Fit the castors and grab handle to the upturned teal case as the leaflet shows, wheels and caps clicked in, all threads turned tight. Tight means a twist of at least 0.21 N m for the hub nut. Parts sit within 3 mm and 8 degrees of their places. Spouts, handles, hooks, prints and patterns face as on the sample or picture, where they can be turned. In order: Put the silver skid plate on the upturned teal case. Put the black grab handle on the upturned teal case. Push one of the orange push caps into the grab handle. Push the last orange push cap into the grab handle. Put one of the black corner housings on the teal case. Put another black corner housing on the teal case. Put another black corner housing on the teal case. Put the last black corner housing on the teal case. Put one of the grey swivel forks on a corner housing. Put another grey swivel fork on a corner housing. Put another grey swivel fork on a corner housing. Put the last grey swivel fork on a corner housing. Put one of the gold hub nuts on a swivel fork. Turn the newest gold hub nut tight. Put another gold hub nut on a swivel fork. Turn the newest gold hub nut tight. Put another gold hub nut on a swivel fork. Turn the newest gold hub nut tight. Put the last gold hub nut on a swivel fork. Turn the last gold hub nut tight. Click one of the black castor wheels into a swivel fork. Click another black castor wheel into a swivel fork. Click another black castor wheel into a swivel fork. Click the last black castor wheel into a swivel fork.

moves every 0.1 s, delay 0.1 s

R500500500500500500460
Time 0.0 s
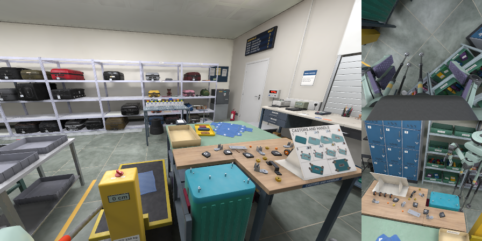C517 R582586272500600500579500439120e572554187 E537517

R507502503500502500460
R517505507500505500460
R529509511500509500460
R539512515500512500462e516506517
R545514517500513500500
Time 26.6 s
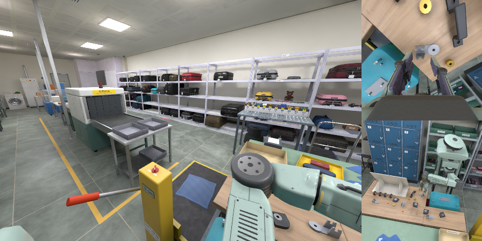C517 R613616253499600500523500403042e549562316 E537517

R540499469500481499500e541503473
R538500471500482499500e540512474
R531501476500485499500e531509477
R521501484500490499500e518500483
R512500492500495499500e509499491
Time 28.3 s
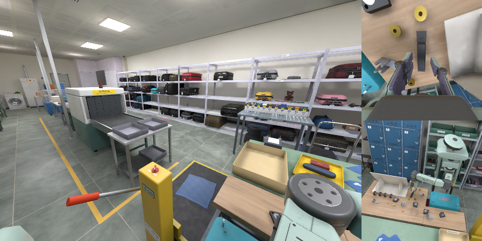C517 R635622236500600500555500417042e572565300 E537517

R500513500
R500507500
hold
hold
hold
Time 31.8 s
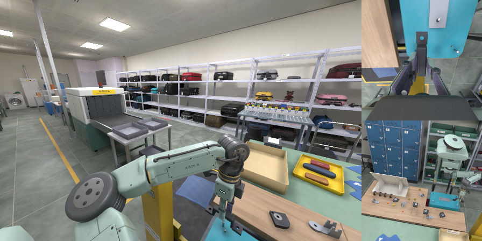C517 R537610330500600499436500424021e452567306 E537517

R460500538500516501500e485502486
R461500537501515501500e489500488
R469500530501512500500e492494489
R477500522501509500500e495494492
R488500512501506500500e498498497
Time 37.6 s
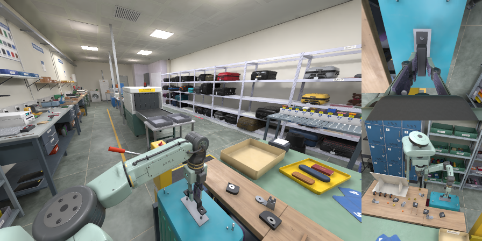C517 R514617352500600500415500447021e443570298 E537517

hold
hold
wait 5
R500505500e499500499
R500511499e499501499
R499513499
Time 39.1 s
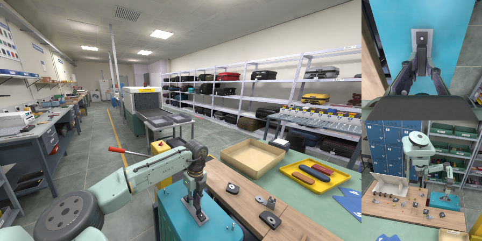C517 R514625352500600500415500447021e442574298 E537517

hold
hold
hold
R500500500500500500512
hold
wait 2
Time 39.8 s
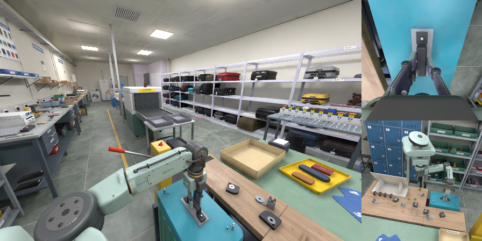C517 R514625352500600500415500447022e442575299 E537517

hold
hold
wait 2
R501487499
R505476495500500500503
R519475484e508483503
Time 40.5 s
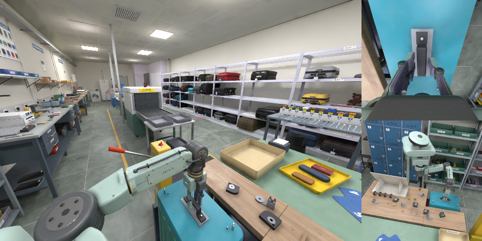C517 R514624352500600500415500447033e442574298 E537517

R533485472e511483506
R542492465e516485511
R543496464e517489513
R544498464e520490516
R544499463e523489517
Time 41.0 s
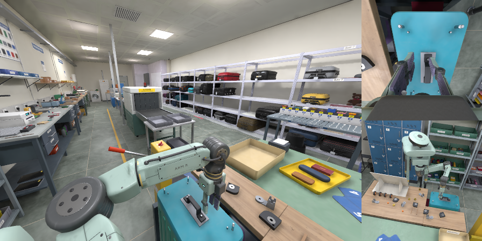C517 R530616338500600501415500447036e448566302 E537517

R544500463e526488518
R543501464e529488518
R543500464
R543500464e537503525
R544500463
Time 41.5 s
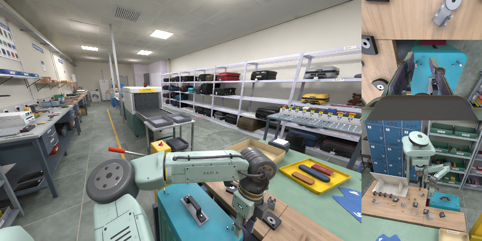C517 R552616319500600501415500447036e463560311 E537517

R543501464
R542500464e549504522
R543500463e554505520
R544500465e554497513
R544500464e558499510
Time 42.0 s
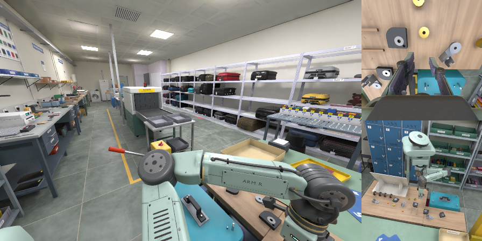C517 R575616300500600501415500447036e487561323 E537517

R543500464e560506509
R543501464e559503504
R544500463e559495496
R543500464e558502494
R543499464e560510492
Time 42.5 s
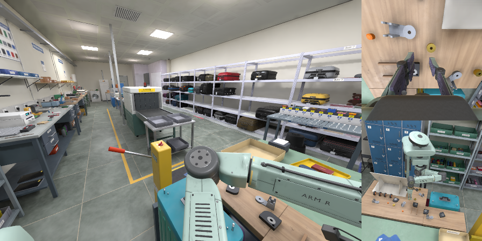C517 R597616281500600500415500447036e518560325 E537517

R543500464e557508488
R543500464e553500482
R543500464e551497477
R543500464e549498474
R543500464e546499472
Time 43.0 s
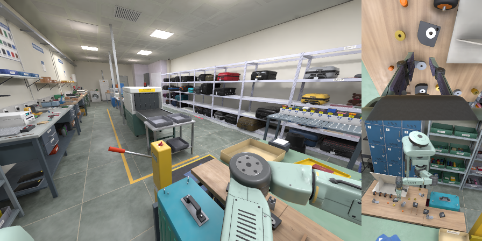C517 R617616264500600500415500447036e548562317 E537517

R543500464e545500469
R542500465e541501468
R533500473e531501473
R525500480e522501479
R513500491
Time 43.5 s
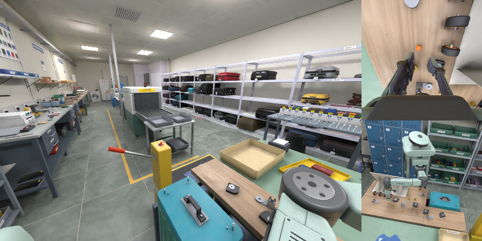C517 R640616244499600500415500447036e570562301 E537517

R506500496
hold
hold
hold
hold
hold
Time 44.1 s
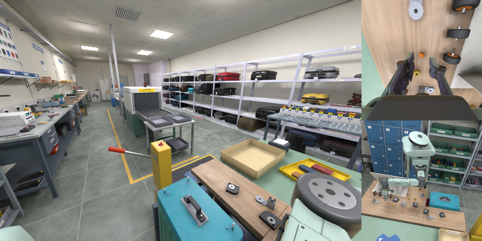C517 R643616241500600500415500447036e573563298 E537517

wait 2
R500510501
R500521501
R500528501
R500528501e501511504
R499523501e500508503
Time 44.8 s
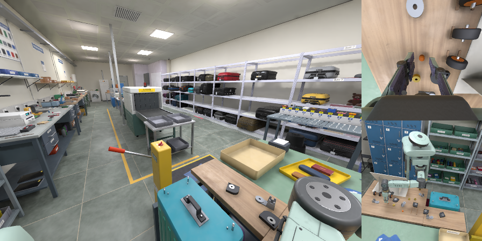C517 R643624241500600500415500447036e574566299 E537517

R500518501500500500471e501508502
R500511500e501505501
R500505500
hold
R500500500
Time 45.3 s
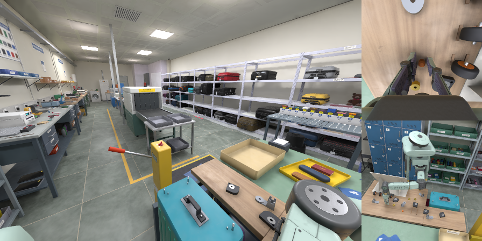C517 R643631242500600500415500447021e574569300 E537517

hold
hold
hold
R497487502
R492475506
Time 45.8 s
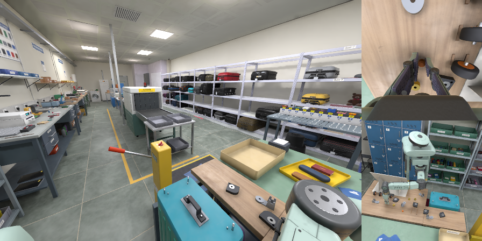C517 R643631242500600500415500447016e574569300 E537517

R481468515500502500500
R470470524500503501500e469485522
R462476531500504501500e460485527
R457484534500504501500e455490529
R455491535500504501500e452497530
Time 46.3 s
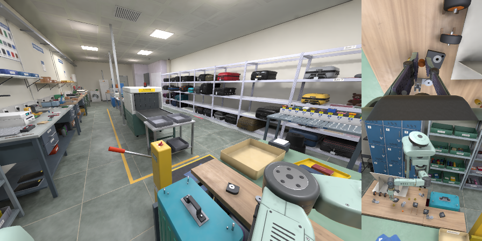C517 R632618251501600500413501450016e562563308 E537517

R455495535500504501500e451501528
R456498535500505501500e450504525
R455500536500505501500e447506523
R454501536500505501500e446509520
R456500535500504501500e446509516
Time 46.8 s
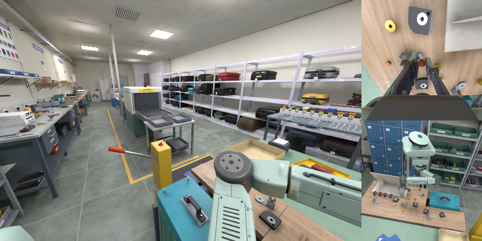C517 R607615271501600500409501458016e536563322 E537517

R455500536500504501500e444512513
R455500536500504501500e443512509
R455501536500505501500e442513505
R455501536500505501500e442512500
R455500536500504501500e438502493
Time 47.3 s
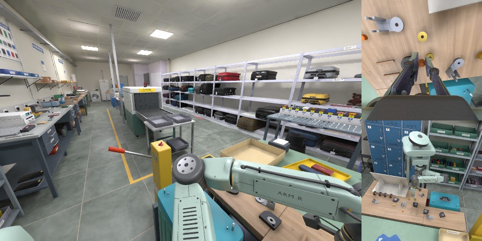C517 R585615289501600500406501465016e507569328 E537517

R455500536500504501500e439499488
R455500535500504501500e442502485
R456501534500505501500e445498480
R456500536501505500500e447500477
R455499536501504500500e450499474
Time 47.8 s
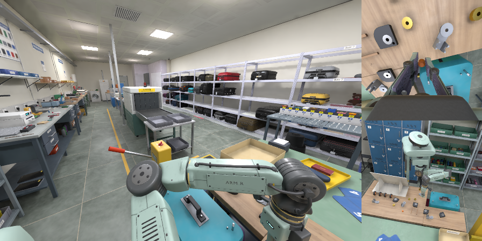C517 R561615307500600499404500473016e476571322 E537517

R456500535500504500500e456499473
R456501535500504501500e461499473
R456501535500504501500e465494471
R455501536501504501500e469496472
R456502535501505500500e474505477
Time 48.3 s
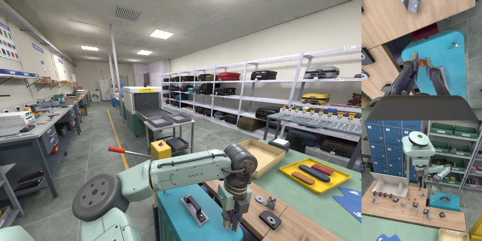C517 R539615326500600499402500480016e453570308 E537517

R458504533501505500500e478513482
R467507526e486503485
R478507518501502501500e491490486
R489505510e496490492
R495502504e498498497
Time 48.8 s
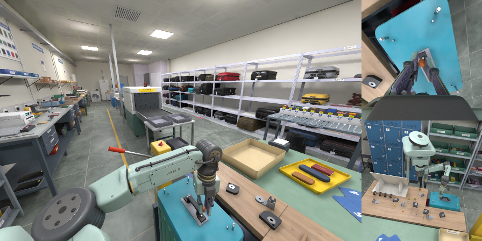C517 R522618340500600500401500486016e443571298 E537517

Re499501499
R500501500
hold
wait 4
R500509500
R500518500
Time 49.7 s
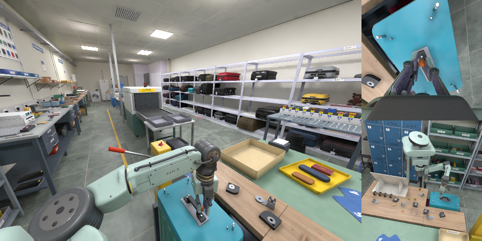C517 R521618340500600500401500486016e442570298 E537517

R500520500
R500514500e499505500
R500510500e500502500
R500509500e499503500
R500509500e499503500
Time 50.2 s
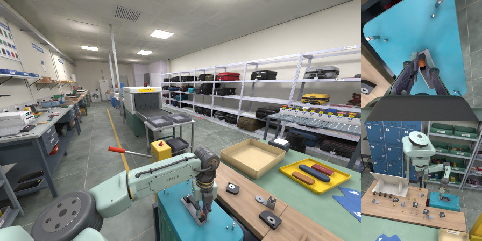C517 R521626340500600500401500486016e442574298 E537517

R500509500
R500510500
R500512501499500500500
R500513501
R500512501
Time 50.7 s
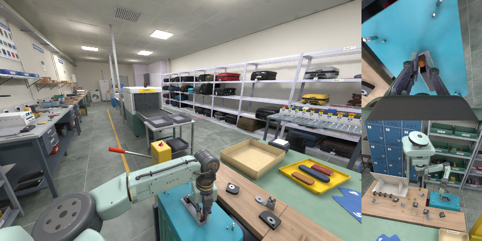C516 R521628341500600501401500486016e442575299 E537517

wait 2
R500508501
R500504501
R500501501
R500498501
hold
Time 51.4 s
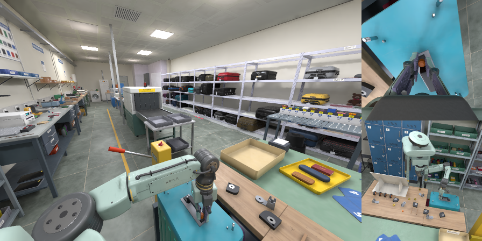C517 R521628340500600500401500486016e442575298 E537517

hold
hold
R500499500500500500510
R500500500500500500508
hold
hold
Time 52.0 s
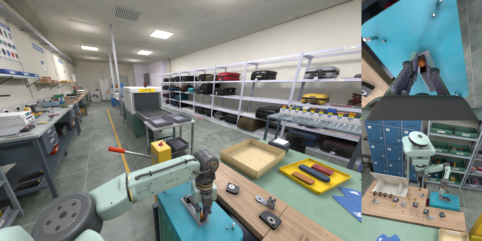C517 R521628340501600500401501486020e441575298 E537517

R500500500
hold
hold
R501487500
R504475498500500500511e505486501
R520473492500498500500e513479508
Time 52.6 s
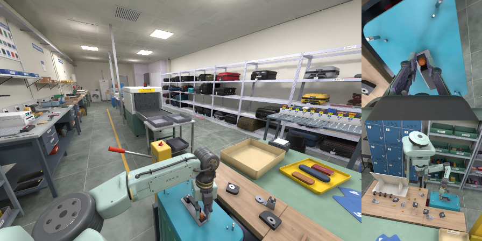C517 R521624340500600500401500486024e442575298 E537517

R537478485500496500500e523479517
R548486481500495500500e530481523
R551493479500494500500e534482524
R552497478500494500500e537485525
R551500479500495500500e539487524
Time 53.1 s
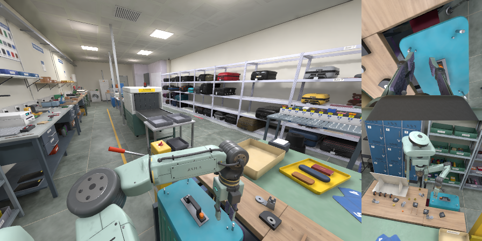C517 R542616332500600500402500478035e453564306 E537517

R552500479499495500500e542490524
R553500479500494499500e545503528
R552500480500494499500
R552501479500494499500
R550501480500495500500
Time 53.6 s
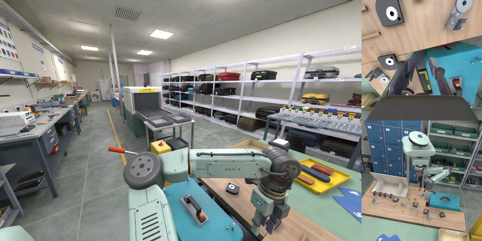C517 R569616321500600500405500468035e476562319 E537517

R552500479500495499500e553506516
R552500479500494499500e554507513
R552501479500494499500e554502508
R552500479500495500500e554495502
R551500479500495499500e553495498
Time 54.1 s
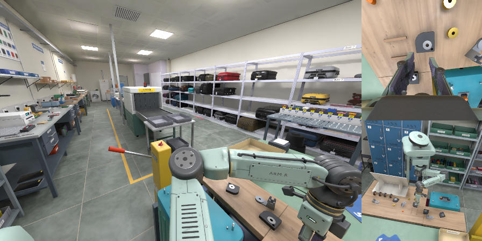C517 R595616309499600500409500459035e504562326 E537517

R552500479500494499500e553496495
R551500480500494499500e552498492
R550500480500495499500e551499489
R549501481501495499500e549500486
R540500484501496499500e539500487
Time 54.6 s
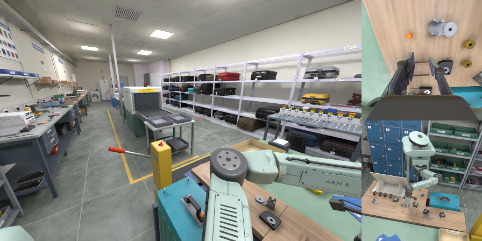C517 R621616298499600500413499450035e532561322 E537517

R529500488500497499500e528501490
R515500495500498499500
R507500498
hold
hold
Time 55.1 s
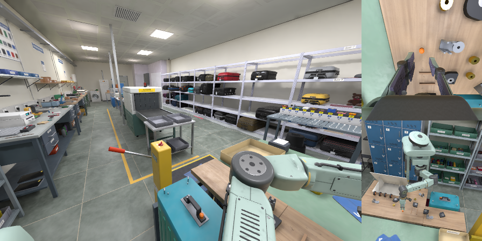C517 R632617294500600500415500447035e545561318 E537517

hold
hold
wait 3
R500511500
R500522500
R500528500
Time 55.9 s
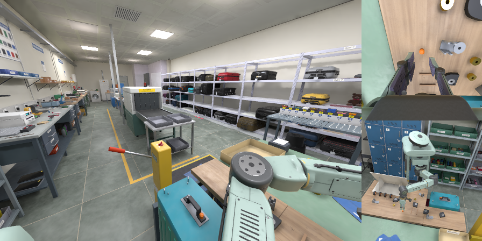C517 R632619294500600500415500447035e545562318 E537517

R500526500e501510503
R500522500e501507502
R500517500500500500472
R500511500
R500506500
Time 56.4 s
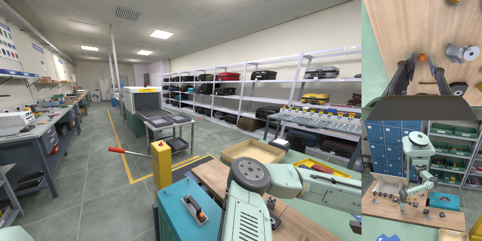C517 R632631294500600500415500447031e545567320 E537517

hold
hold
hold
hold
hold
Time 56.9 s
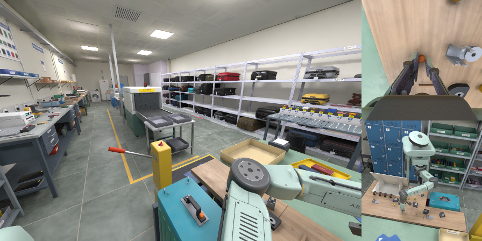C517 R632631294500600500415500447016e546568320 E537517

R496488502
R491475505500499500500
R478468512500498500500e476482503
R466470518500497500500e464482506
R457478523500496501500
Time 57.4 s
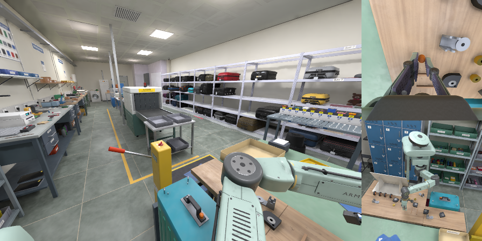C517 R626622297501600500416501445015e541563321 E537517

R453486525499495501500e454507514
R451492527499495501500
R450496528500495501500
R451498527500495501500
R451500527500495501500e448504501
